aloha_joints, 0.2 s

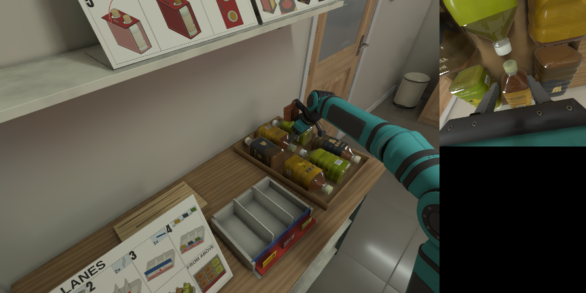R joints 52 9 91 13 61 -36, 564 -571 114, 35 -12 -93, 34 94 0, 60. Camera 392 309 769, 43 -65 -63, -86 -50 -7
[0.907, 0.161, 1.592, 0.229, 1.071, -0.636, 0.54]

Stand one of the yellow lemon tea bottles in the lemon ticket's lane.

[0.907, 0.170, 1.640, 0.237, 1.015, -0.651, 0.54]
